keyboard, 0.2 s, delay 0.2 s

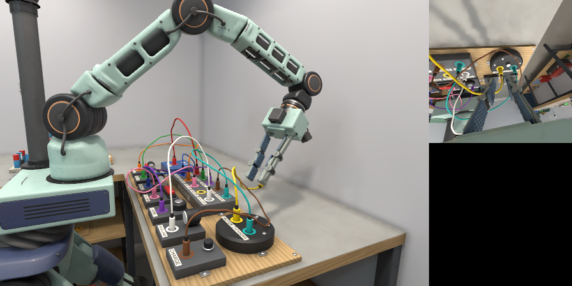R 110 179 597, -49 77 -40, 64 1 -77, 28. Base. Camera 309, 0 17 99, 100 -1 0

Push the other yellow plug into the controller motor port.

> d21 r25 w39 i10 q1 l7
